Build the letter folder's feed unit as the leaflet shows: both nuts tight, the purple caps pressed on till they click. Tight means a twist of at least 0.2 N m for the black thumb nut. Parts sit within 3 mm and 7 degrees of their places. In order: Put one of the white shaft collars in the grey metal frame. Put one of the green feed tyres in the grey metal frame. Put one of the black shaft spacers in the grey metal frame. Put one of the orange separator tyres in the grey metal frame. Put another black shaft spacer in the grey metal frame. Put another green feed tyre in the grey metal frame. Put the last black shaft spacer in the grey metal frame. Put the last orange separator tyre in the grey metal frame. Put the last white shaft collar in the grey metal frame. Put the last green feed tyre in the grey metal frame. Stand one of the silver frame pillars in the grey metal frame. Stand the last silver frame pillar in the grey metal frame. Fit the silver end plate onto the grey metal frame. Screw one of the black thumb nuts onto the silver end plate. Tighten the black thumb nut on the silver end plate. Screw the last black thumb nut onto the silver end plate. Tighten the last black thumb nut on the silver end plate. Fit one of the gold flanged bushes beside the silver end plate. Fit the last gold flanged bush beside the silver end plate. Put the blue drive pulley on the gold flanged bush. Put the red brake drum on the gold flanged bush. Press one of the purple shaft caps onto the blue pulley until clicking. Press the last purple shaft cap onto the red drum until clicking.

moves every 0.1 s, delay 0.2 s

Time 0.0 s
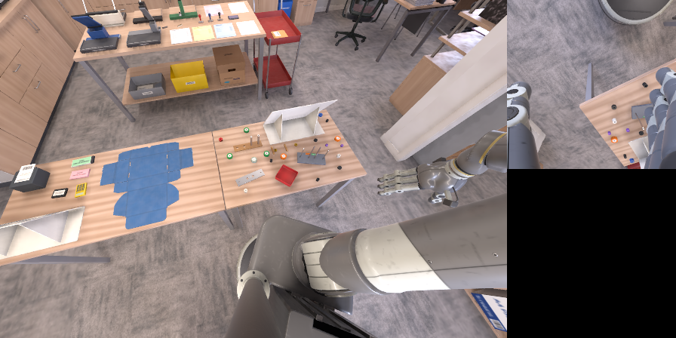C562 R644658309500600500405500531153t500408676i530590678m500590678r470590678e582530259

hold
B501500497
B505500489
B510500477
B515500465
R501500500 B520499455
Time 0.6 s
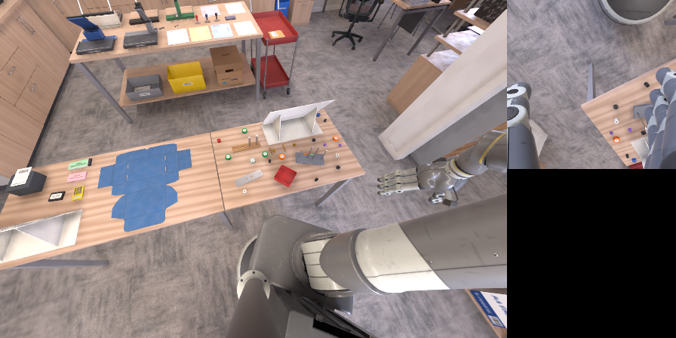C562 R645657309500600500405500531153t500408676i530590678m500590678r470590678e582530260

R501500499 B524499446
B526499440
B529498433
B532498427
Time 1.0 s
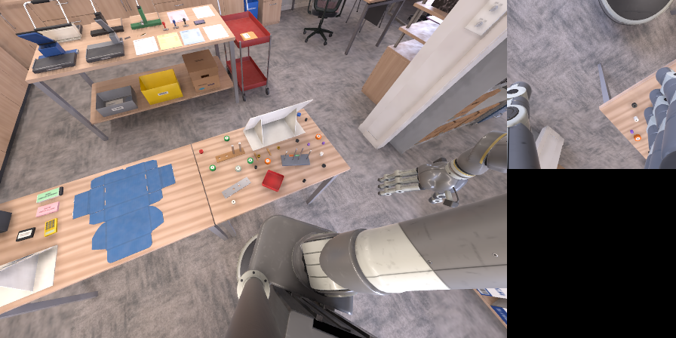C562 R645657309500600500405500531153t500408676i530590678m500590678r470590678e582530259

B533498426
R501500500 B534498424
B534497424
B533498425
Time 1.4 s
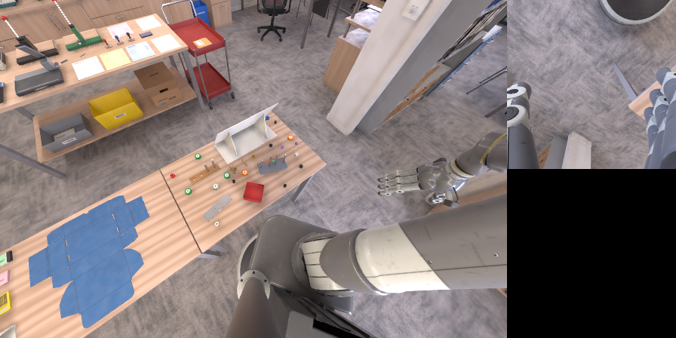C562 R645657309500600500405500531153t500408676i530590678m500590678r470590678e581530259

B530498431
R499500500 B528498436
B526498443
B522499452
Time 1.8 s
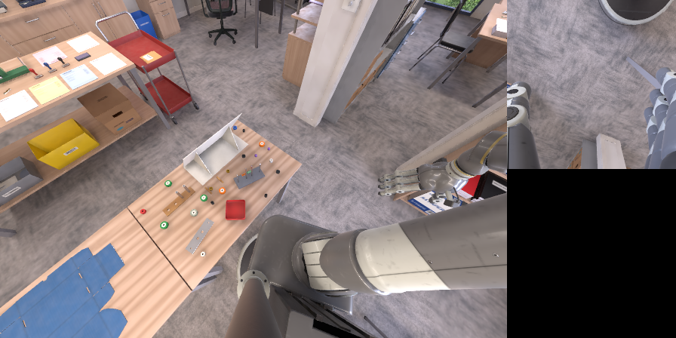C562 R645658309500600500405500531153t500408676i530590678m500590678r470590678e581530259

B517499461
R499499500 B513499471
B508499482
hold
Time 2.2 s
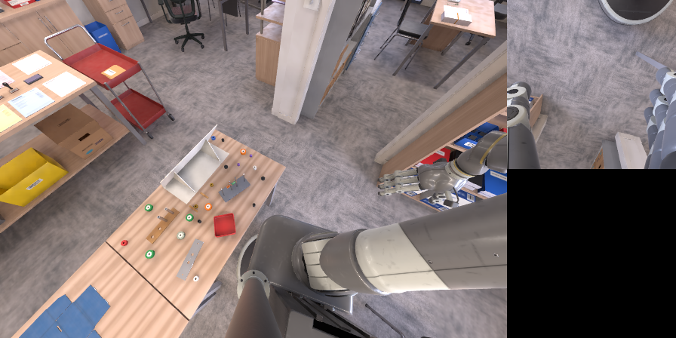C562 R645658309500600500405500531153t500408676i530590678m500590678r470590678e582530259

R499500500 B501499502
B501499510
B502499519
B503500527
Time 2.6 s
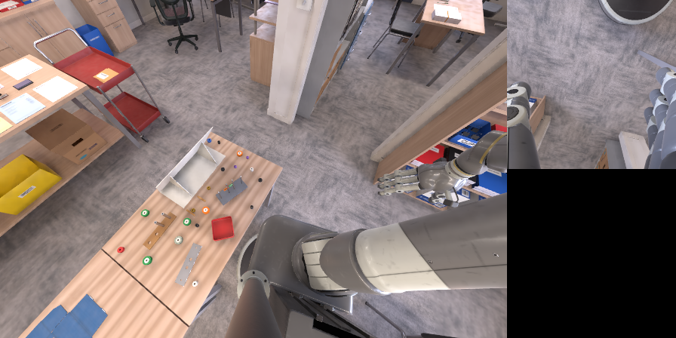C562 R645657309500600500405500531153t500408676i530590678m500590678r470590678e582530260

R499500501 B504500533
B505500540
B506500547
R500500501 B507500553
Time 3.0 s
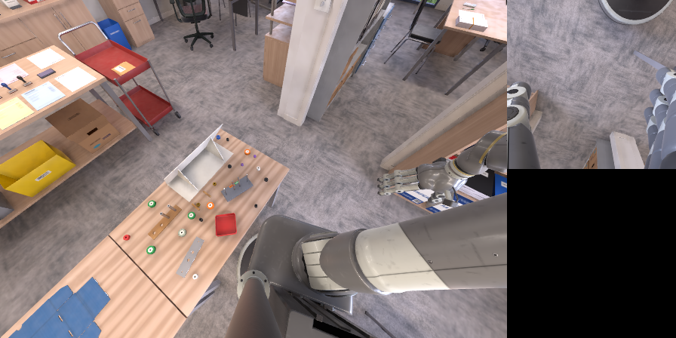C562 R644658309500600500405500531153t500408676i530590678m500590678r470590678e582530259

B507500558
R499500501 B508500563
B509500568
B509500573
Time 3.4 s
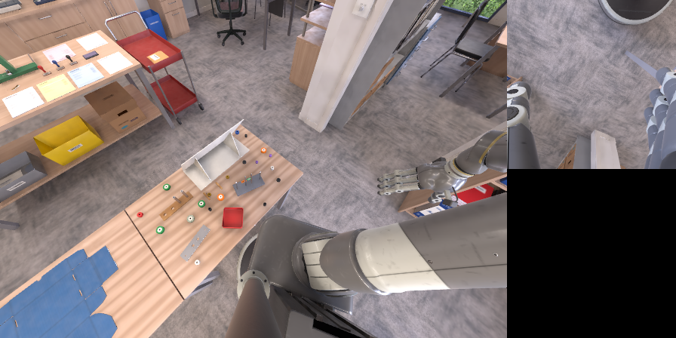C562 R644658310500600500405500531153t500408676i530590678m500590678r470590678e582530258

B509500576
B510500579
B511500582
B511500584
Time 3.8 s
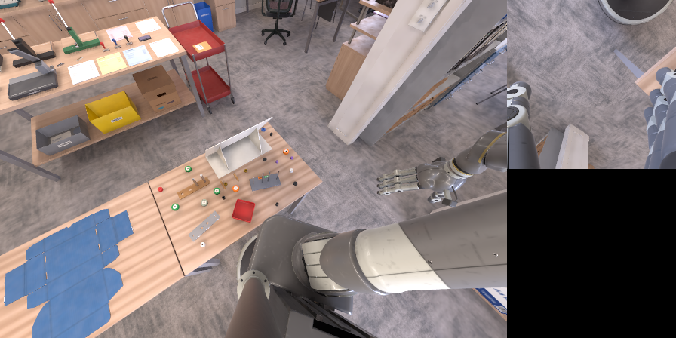C562 R644658310500600500405500531153t500408676i530590678m500590678r470590678e582530260

B510500584
R499499500 B510500584
B510500584
B511500583
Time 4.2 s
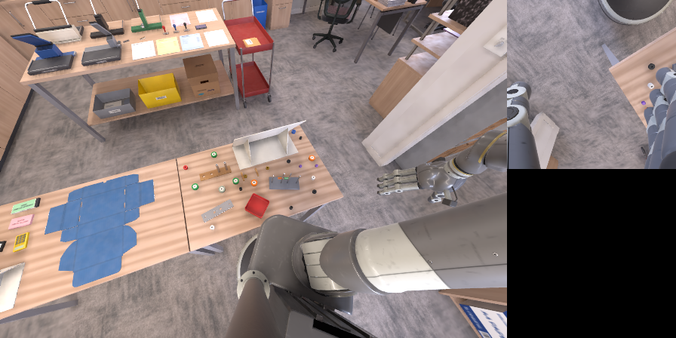C562 R644657310500600500405500531153t500408676i530590678m500590678r470590678e583530258

B511500581
B510500578
B509500574
R500500499 B509500570
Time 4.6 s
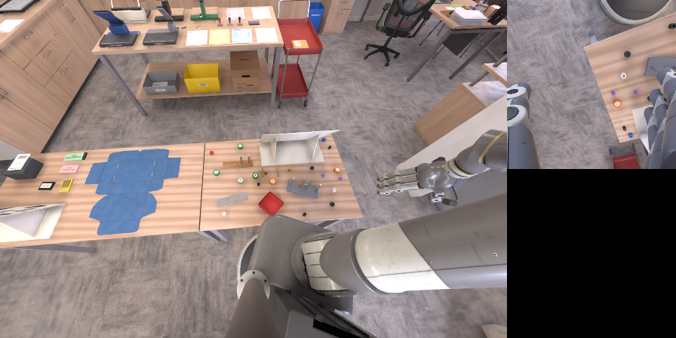C562 R644658310500600500405500531153t500408676i530590678m500590678r470590678e582530259

B508500565
B508500560
B507500553
R500499499 B506500547
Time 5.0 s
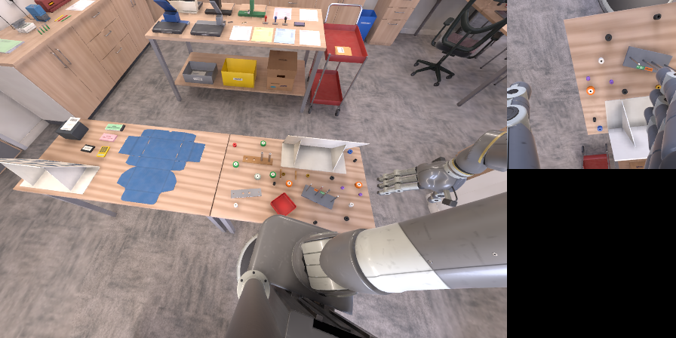C562 R644658310500600500405500531153t500408676i530590678m500590678r470590678e582530259

B505500540
R500500499 B505500533
B504500525
B503500517
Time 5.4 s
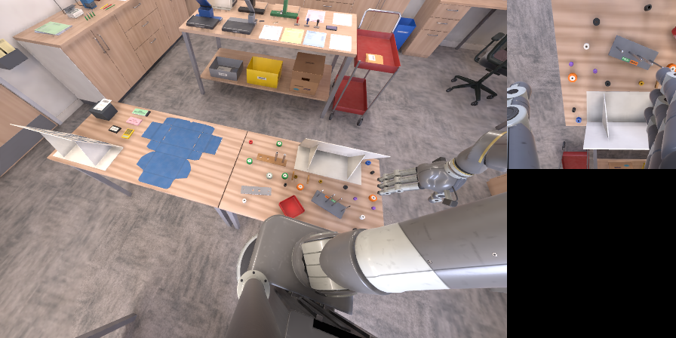C562 R644657309500600500405500531153t500408676i530590678m500590678r470590678e582530259

R501500499 B501500509
hold
hold
hold
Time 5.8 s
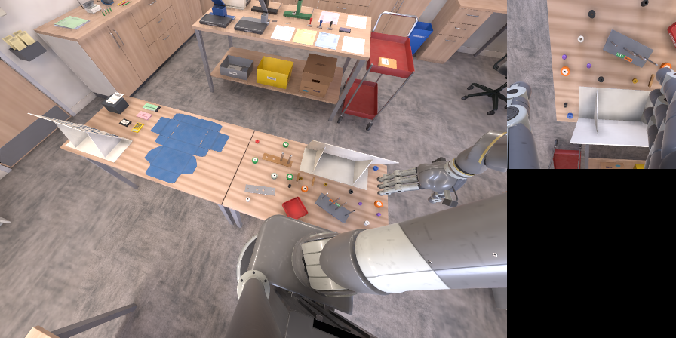C562 R644658309500600500405500531153t500408676i530590678m500590678r470590678e582530260

hold
hold
hold
R500504500e500504500
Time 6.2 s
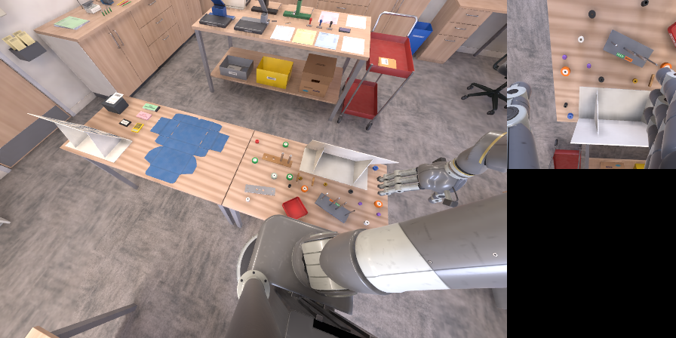C562 R644658309500600500405500531153t500408676i530590678m500590678r470590678e582530259

R500511500e500511500
R500519500e501518500
R500524500e502521501
R500524500e502521501
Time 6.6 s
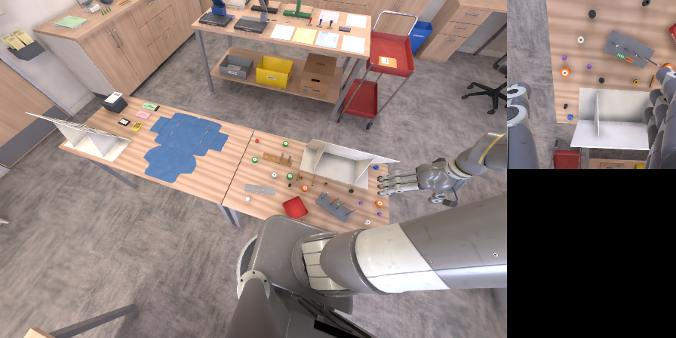C562 R645658309500600500405500531153t500408676i530590678m500590678r470590678e583530259

R499521500e501520500
R499516500e498519499
R500509500e496514499
hold
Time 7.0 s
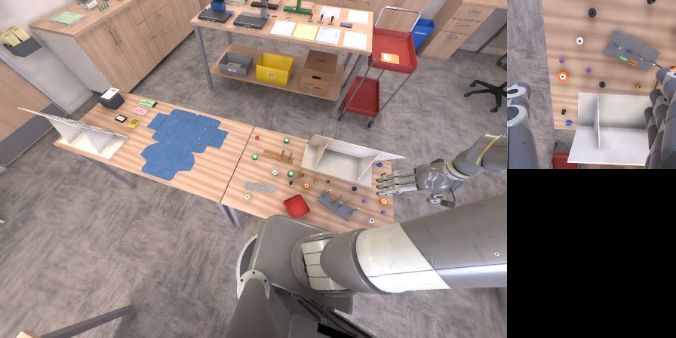C562 R644659309500600500405500531153t500408676i530590678m500590678r470590678e583531259

hold
R500500500
hold
hold
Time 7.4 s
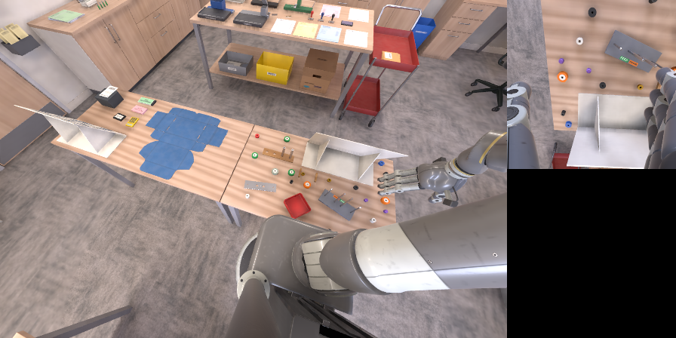C562 R644658309500600500405500531153t500408676i530590678m500590678r470590678e582530259

Ri500504499r500504499
Ri500514494r500514494
Ri500522488r500522488
Ri500520488r500520488
Ri500516489r500516489
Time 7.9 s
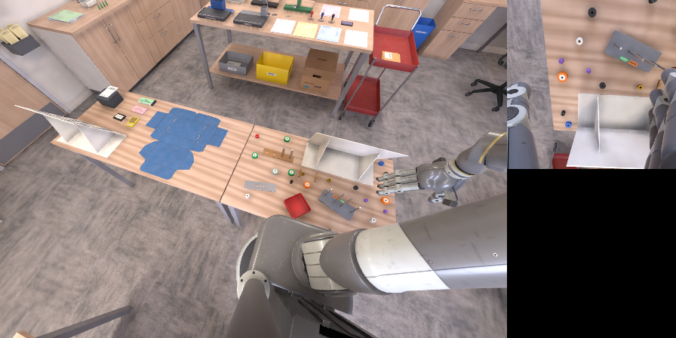C562 R644658309500600500405500531153t500408676i530603673m500590678r470603673e582530259

Ri500513489r500513490
Ri500510492r500510492
hold
hold
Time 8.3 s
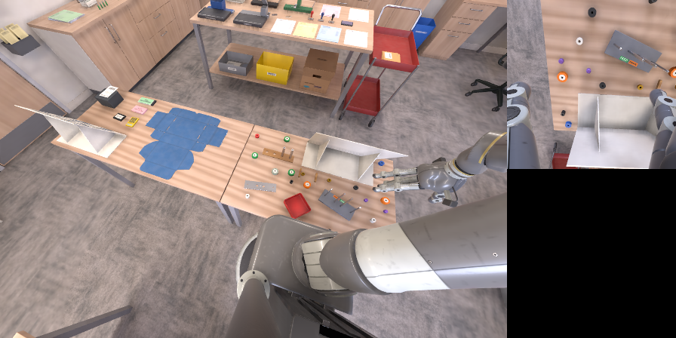C562 R644658309500600500405500531153t500407676i530622659m500590678r470622659e582530259

R499500505500505500500
R499499513500513500500
R498499524500524500500
R497499534500534500500
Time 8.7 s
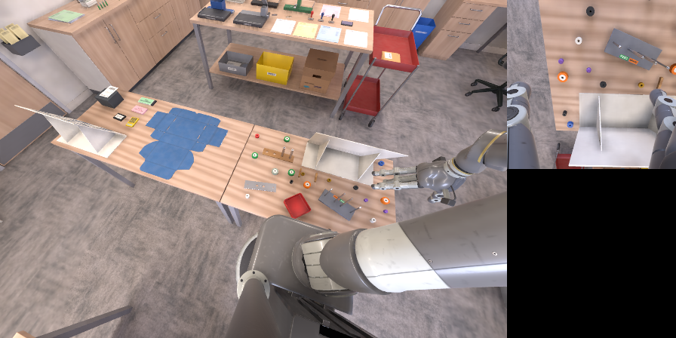C562 R644657313500600500411500545153t500407676i530625657m500590678r470624657e582531261

R496498539500540500500
R496498541500542500500
R496498541500543500500
R496498541500543500500
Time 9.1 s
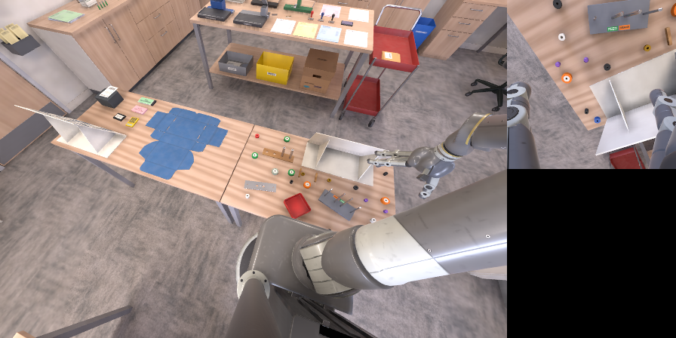C562 R643657328500600500446500584153t500407676i530625657m500590678r470624657e584533270

R496498542500543499500
R496499542501543499500
R495499541501543500500
R496499541501542500500
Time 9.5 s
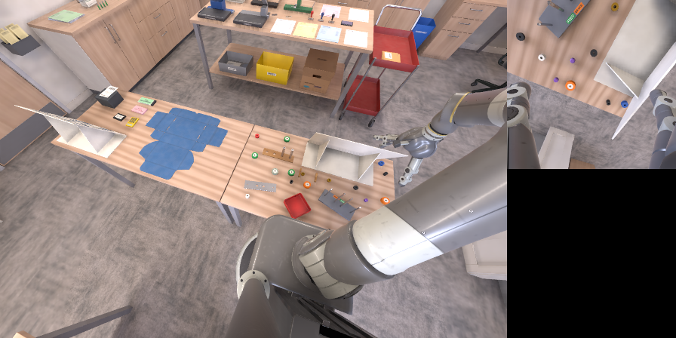C562 R641656347500600500511500599153t500407676i530625657m500590678r470624657e585537282

R497499541500542499500
R496499541500542500500
R495499542501543500500
R496499541501543499500
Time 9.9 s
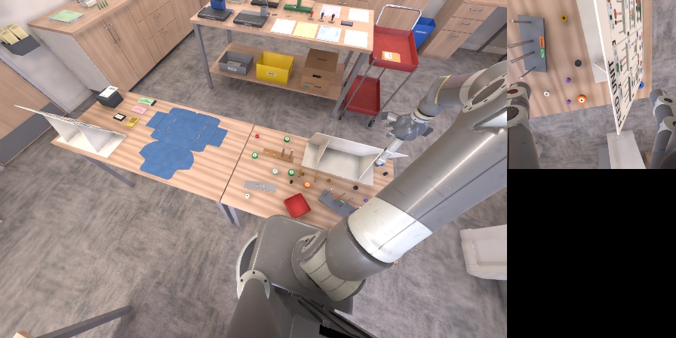C562 R639655365499600499570501572153t500407676i530625657m500590678r470624657e585544296

R496498541501542499500
R497499542501542499500e497521528
R497499542501542499500e498524528
R497499541500542500500
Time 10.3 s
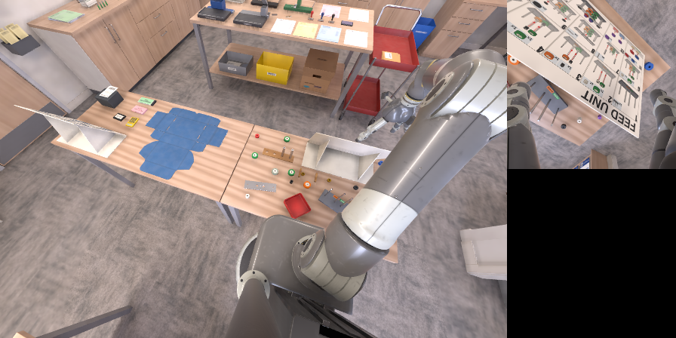C562 R638655384500600500599500513153t500407676i530625657m500590678r470624657e583552309

R496499539501540500500
R496500536501537499500
R497499528501529499500
R498499519501519500500
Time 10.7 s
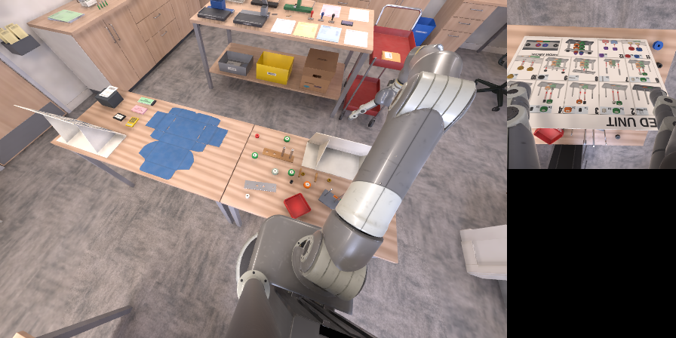C562 R636654401500600499588500452153t500407676i530625657m500590678r470624657e581565322

R500500509501510500500
hold
hold
R501500489500503500500t500502500m500499500
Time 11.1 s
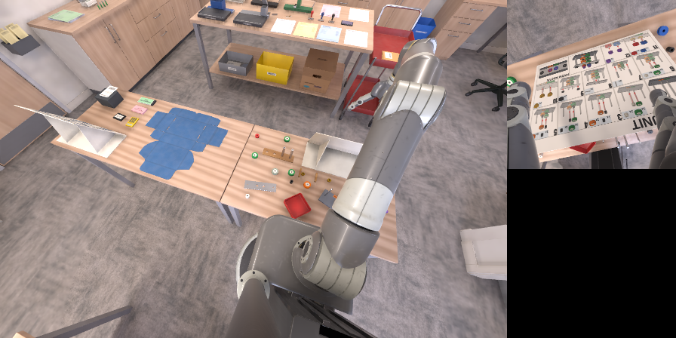C562 R636654406500600500577500436153t500407676i530625657m500590678r470624657e581570325

R503502476500506500500t500510500m500490500
R506502459500510500500t500512500m500488500
R509503445500514500500t500511499m500489499
R509504439500516500500t500509499m500490499
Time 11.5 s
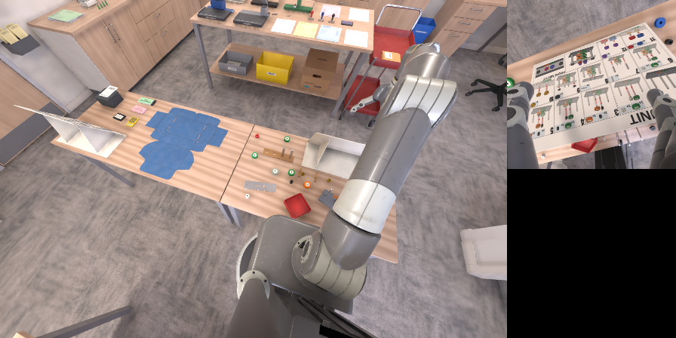C562 R637655396500600500571500429142t500416677i530625657m500581679r470624657e579562320

R509505438500517500500t500507500m500489500
R509505438499517500500t500506500m500488500
R508506438499517500500t500506500m500488500
R508512440499516500500t500507500m500488500
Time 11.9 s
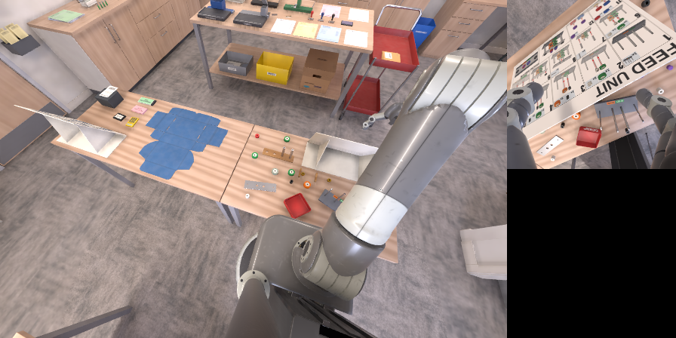C562 R642658366500600501547501412116t500426676i530625657m500565678r470624657e576547307

R508519443499515500500t500508500m500488500
R508531450499514501500t500509499m500488500
R507543453498512500500t500513500m500488500
R509556449495512500500t500525503m500488500e518512505
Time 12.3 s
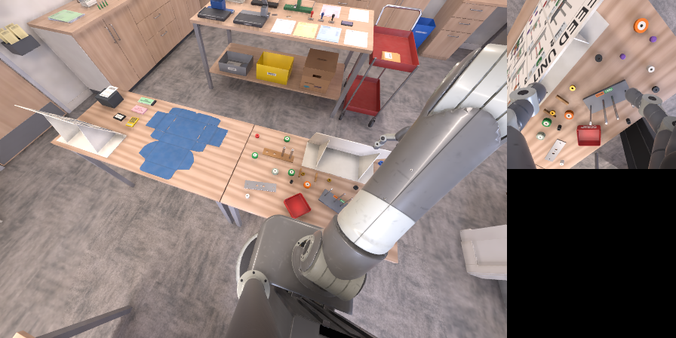C561 R645665344500600506527506404115t500412671i530625657m500550678r470624657e577540298

R510565446491513500500t500539508m500488500e522519513
R508552458493512500500m500488500e520518512
R504544457496512499500t500506500m500488500
R504544456498512499500m500495500
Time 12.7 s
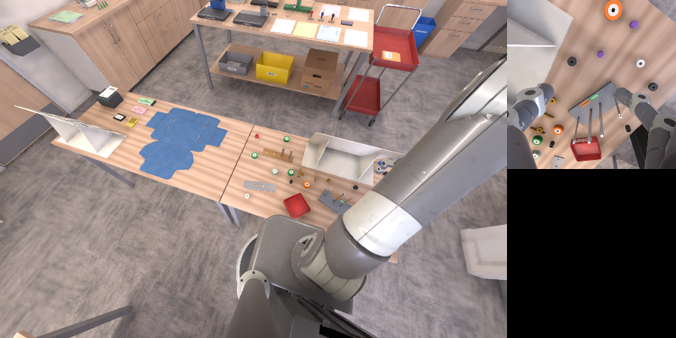C562 R648689322499600501508502400070t500443676i530624657m500536678r470624657e585545297

R507545457499511499500t500506500m500495500
R506542460499511499500t500510500m500497500
R504536464499510499500t500512500m500497500
R504526473500507500500t500512500
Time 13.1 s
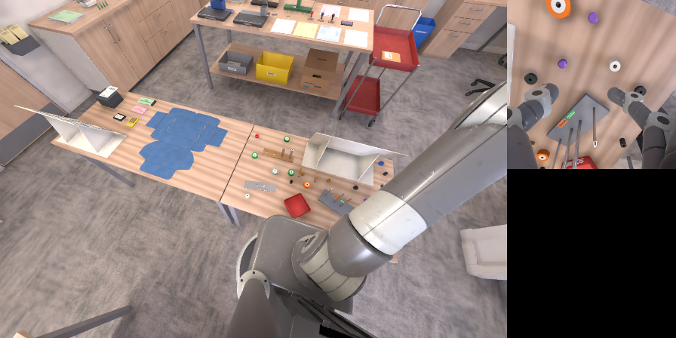C562 R650706305500600500493500400059t500448676i530624657m500530678r470624657e597554297

R503517483500504500500t500512500
R501508492500502499500t500512500
Rt500504500m500499500
Rt500506498i500499501m500489497r500499501
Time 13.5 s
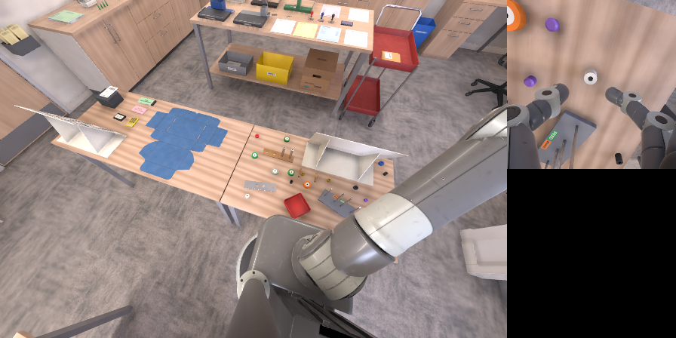C562 R651715297500600500485500401044t500462676i530624657m500529678r470624657e605558294

Rt500504500i500500499m500499500r500500499
R500502500t500507499i500499500m500493498r500499500
R500512501t500502500i500501499m500505501r500501499
R500522502t500502500i500503497m500505501r500503497
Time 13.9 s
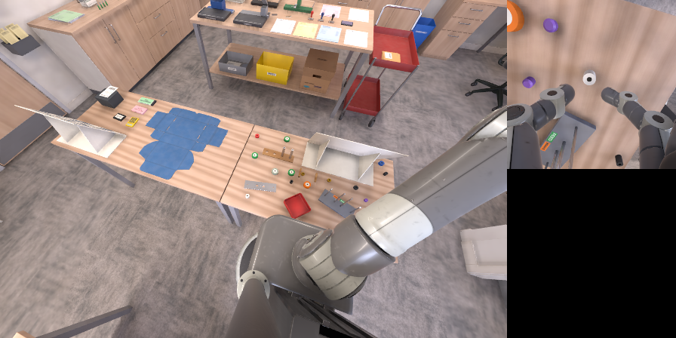C562 R651716297500600500485500401031t500468675i530620661m500523677r470620661e605558294

R500523502i500503497r500503497
R500518501i500505496r500505496
R499512500i500503497
R499507500r500505496
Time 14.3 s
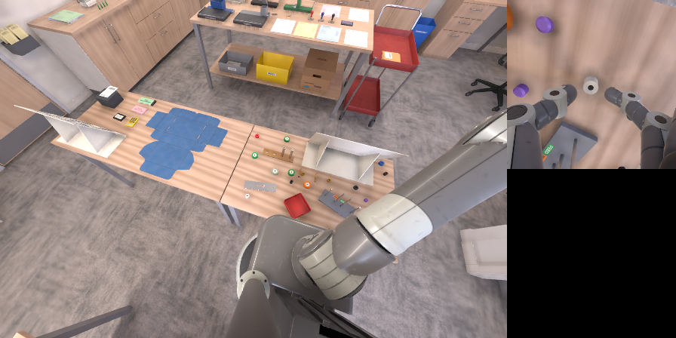C562 R651724297500600500485500401036t500469675i530620661m500528678r470620661e610565296

R500503500i500505496r500504496
Ri500505496r500502498
hold
Ri500503497
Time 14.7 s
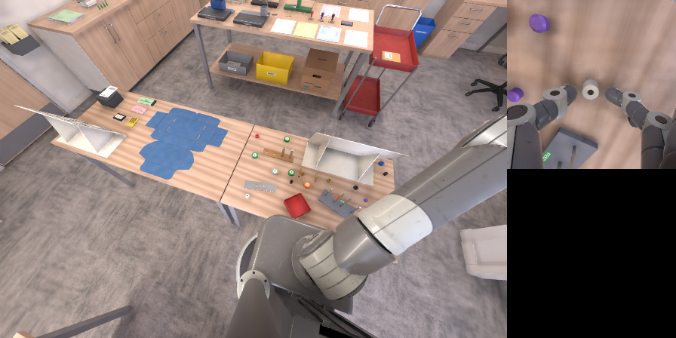C562 R651726298500600500485500401036t500469675i530622660m500528678r470624657e611566296

hold
R500502500
R500503500
R500504500
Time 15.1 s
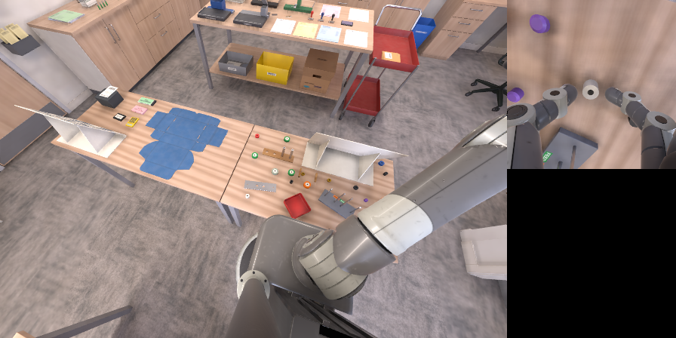C562 R651726298500600500485500401036t500469675i530624657m500528678r470625657e611567296

R500504500
R500504500
R500500500
Rt500500501
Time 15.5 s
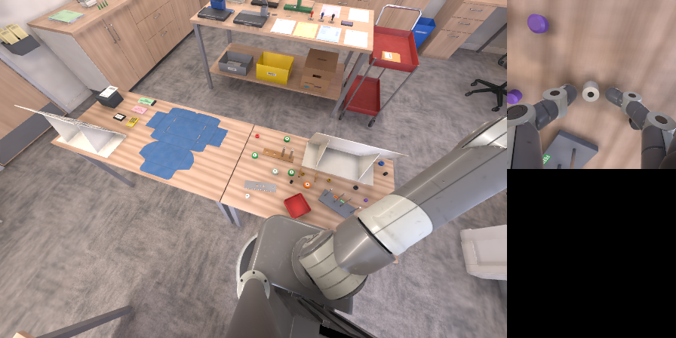C562 R651727298500600500485500401036t500469675i530625657m500529678r470625657e612568296

hold
hold
hold
hold
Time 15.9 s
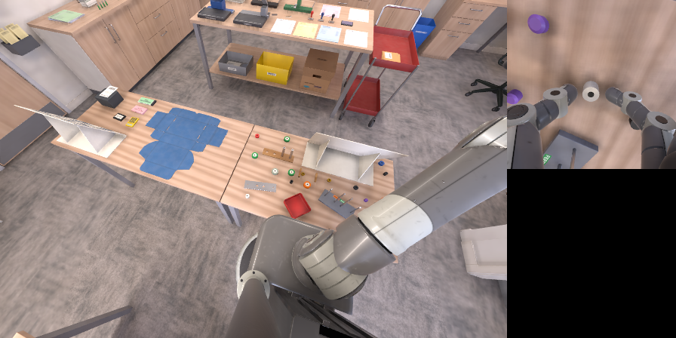C562 R651727298500600500485500401036t500469676i530625657m500529678r470625657e611567295

R501500500t500505500m500494500
R501500501499501501500m500490500
Rt500506500m500495500
R500500500t500506500m500495500
Rt500506500m500497500
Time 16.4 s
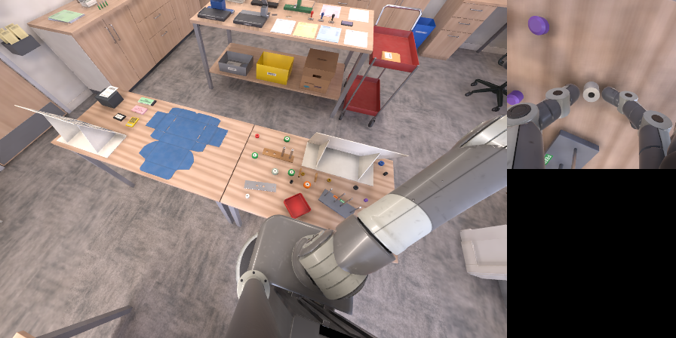C562 R651727298499600500484500401025t500474676i530625657m500522678r470625657e611568296

Rt500506498i500498502m500490497r500498502
R500499500t500513495i500493506m500479492r500493506
R500495500t500515493i500493506m500476489r500493506
R498489501t500513494i500492506m500479491r500492506
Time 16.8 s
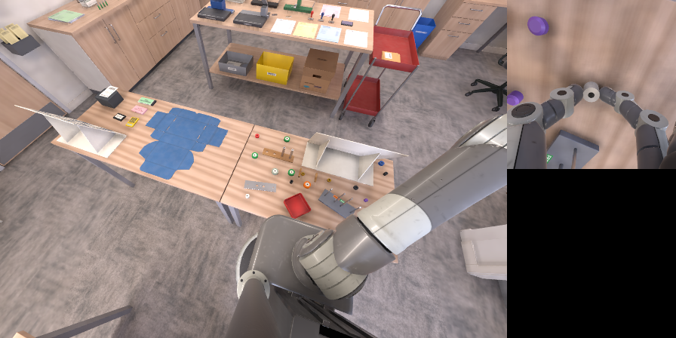C562 R651727298499600499484499401017t500478675i530621660m500518677r470621660e611568296

R492482505500502500500t500512495i500492506m500480492r500492506
R486476508500505500500t500512496i500492506r500492506
R479469511499507500500t500513496i500492505m500479492r500492505
R473463515499508500500i500492505m500479491r500492505
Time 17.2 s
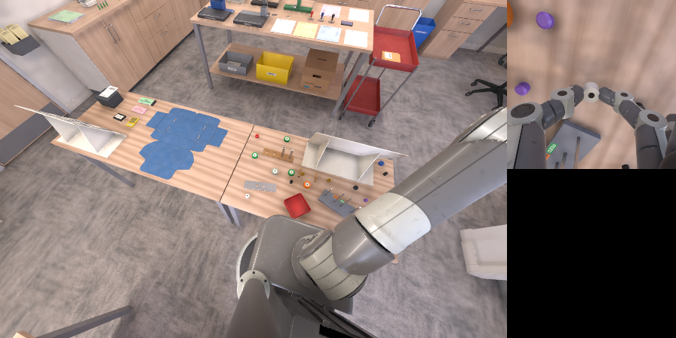C562 R648719300500600500481500402016t500479675i530613667m500518677r470613667e605561298

R469459517499510500500i500492505r500492505
R467457518499511501500t500512495i500492505m500481492r500492505
R465459519499511501500t500511496i500493504m500482493r500493504
R463462520499512501500m500483494r500496502e450474497
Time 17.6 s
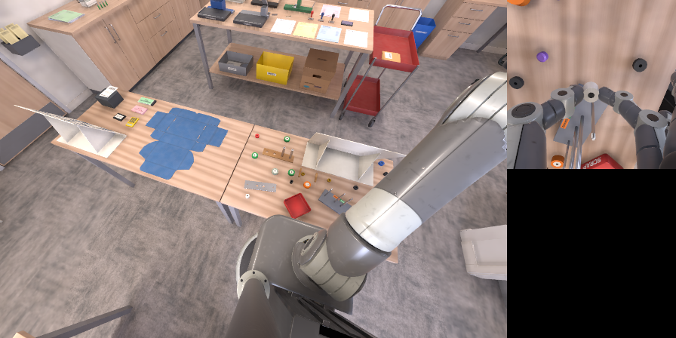C562 R635702307500600499467499406016t500479675i530603673m500518677r470603673e585548301

R459467522499513501500t500510497m500484494e453478495
R457475523499514501500t500509497i500498501r500498501
R458489524499513501500m500485494
R462502522499512501500t500508497m500486495
